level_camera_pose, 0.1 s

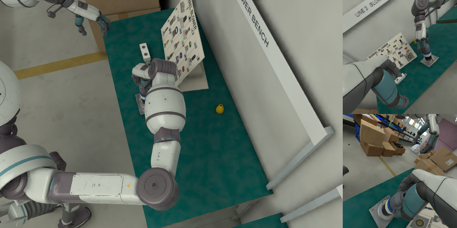R -143 1180 748, 0 100 0, -66 0 75, 46, tips 21 23 153, 31 89 155, 6 91 154. L -366 1066 966, 0 100 -1, -100 0 -4, 69, tips 22 -13 154, 30 -103 155, 6 -103 155. Base. Camera 1340, -2 89 46, 100 2 0
R464795437500600500434500575046t500500500i500500500m500500500 L409766492500600499400500496069t500500500i500500500m500500500 B500500500

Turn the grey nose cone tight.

R464795438500600501463499593031t502523495i499484496m500491498 L409766492500600499400500496070
